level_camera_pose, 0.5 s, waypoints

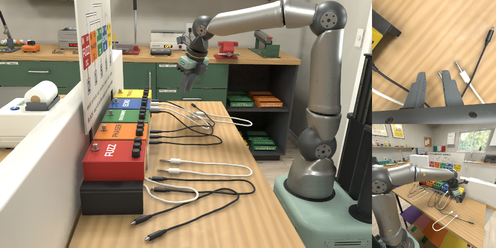R 7 296 1146, -24 95 22, 68 0 74, 23. Camera 409, 1 35 94, 100 -3 0
R502574537476595522568500574023

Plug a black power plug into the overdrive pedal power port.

R510576564485594531589500545020
